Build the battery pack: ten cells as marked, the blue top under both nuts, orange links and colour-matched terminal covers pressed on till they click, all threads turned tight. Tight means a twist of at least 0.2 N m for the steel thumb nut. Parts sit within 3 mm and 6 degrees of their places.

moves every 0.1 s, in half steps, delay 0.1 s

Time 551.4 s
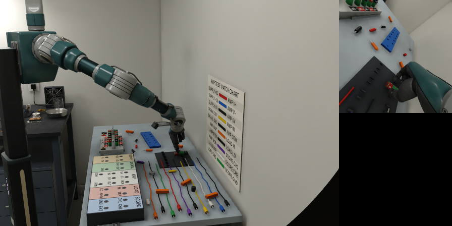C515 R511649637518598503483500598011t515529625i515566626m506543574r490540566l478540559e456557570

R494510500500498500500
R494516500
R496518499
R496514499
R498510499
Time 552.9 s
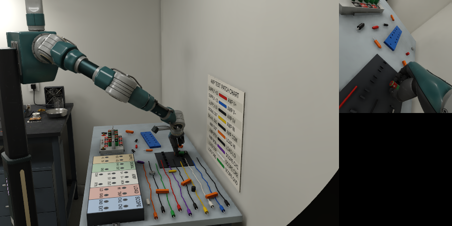C515 R511653637518598503482500598007t515531625i515563626m506543574r490540566l478540559e455561572

Rt500503499i500496499
Rm500500499r500500499
R497500501498498499500r500501498l501500499
R497496501499496497500t501503499m500500498
R497490501500498496500
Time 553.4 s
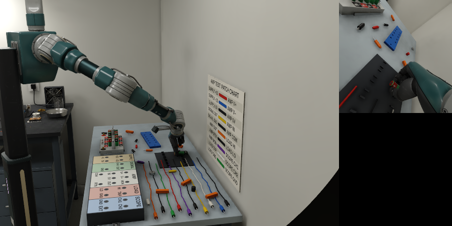C515 R511653637518598503481501598006t515532625i515562626m506543573r490540565l479540559e455561572

R500482500503500493500
R502474501502500490500
R502470501503500488500
R507468505504500484500
R509470504504500484500
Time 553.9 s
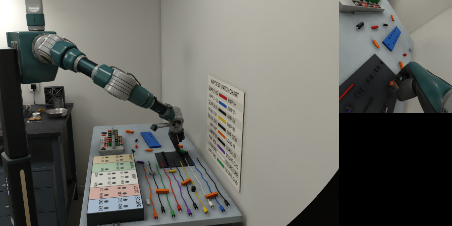C515 R512648638526596505480501598006t515531625i515562626m506543572r491541564l479540558e455558568

R511474504503500486500
R512480503503500488500
R507486503502500490500
R504492501501500492500
hold
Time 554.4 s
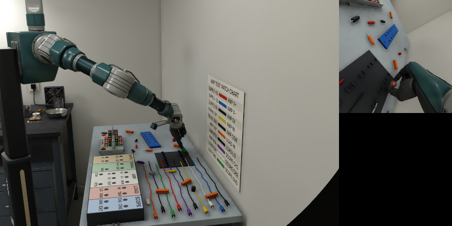C515 R516643638537593507480501598006t515531625i515562626m506543572r491541564l479540558e454555565

hold
hold
hold
Rt500506499i501495499r499500499l500500499
R496494500500498500500t500510497i502491497m500500498r499500498l500500498
R483484504499496502500t500515495i502486495m500500497r500500497l500500498e505486498
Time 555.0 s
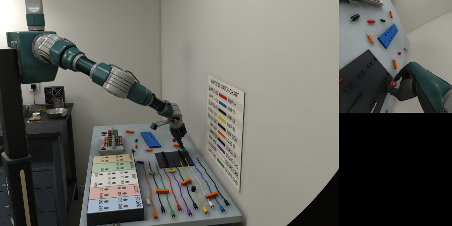C515 R517643638538592507480501598005t515532625i515561626m506543572r490541564l479540558e454555565

R468470511498494506500t500516495i502485495m500500497r500500497l500500498
R442462522494488509500t501515495i502485495m500500497r500500497l500500498
R419462530493482512500m500500497r500500497l501501498
R405466533492480514500m500500497l501501498
R404468535492480516500m500500497r500501497l500501498
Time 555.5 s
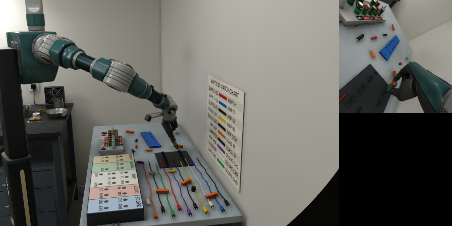C515 R503636643530595507470502595004t514533624i515561626m507544567r490540559l479540554e455549562

R404470537492480516500
R404470537492478516500m500501498l500500498
R402470535492478516500e509492514
R404470535492480516500m500501498r500501499l500501499e512492520
R404470535492480516500e512498524
